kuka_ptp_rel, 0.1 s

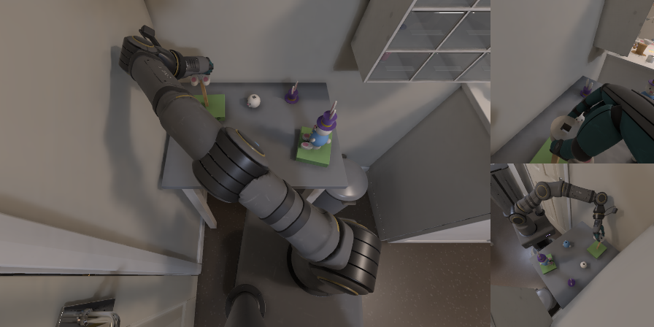R joints -74 53 -39 54 -18 76 137, 496 374 172, 53 17 -83, 31 -95 0, 21, tips 13 15 105, 13 60 105, 5 38 52. Torso joints 523. Base. Camera 1 170 634, 44 7 -90, 15 -99 0

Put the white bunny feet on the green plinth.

PTP_REL {A1 0.40, A2 0.59, A3 0.18, A4 -0.84, A5 0.41, A6 0.35, A7 0.48}
GRIP(6.0)
